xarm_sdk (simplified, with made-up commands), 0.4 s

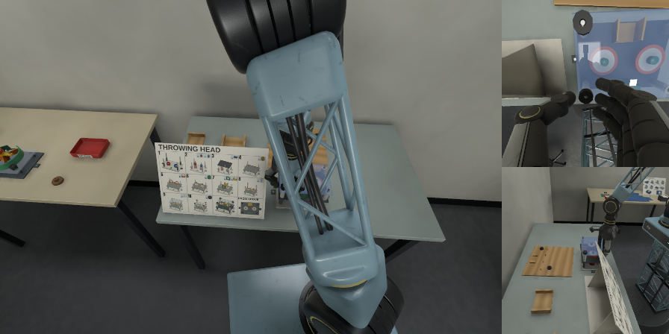R 494 9 972, 0 1 -100, -28 -96 0, 34, tips 0 -30 175, 30 26 178, 0 28 178, -30 26 177. Base. Camera 15 194 1714, 61 -8 -79, -12 -99 0
arm.set_servo_cartesian([494.4, 9.0, 972.2, -179.8, 0.2, -16.2])
arm.set_gripper_position(189)
arm.move_thumb(0.0, -29.5, 175.5)
arm.move_index(30.3, 25.9, 177.7)
arm.move_middle(0.0, 27.6, 177.9)
arm.move_ring(-30.3, 25.6, 177.3)
base.move(0.0, 0.0, 0.0)

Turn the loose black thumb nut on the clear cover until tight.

arm.set_servo_cartesian([493.8, 8.1, 973.3, -179.9, 0.2, 20.2])
arm.set_gripper_position(185)
arm.move_thumb(0.0, -29.0, 175.4)
arm.move_index(30.3, 26.6, 177.8)
arm.move_middle(0.0, 27.7, 177.8)
arm.move_ring(-30.3, 27.0, 177.9)
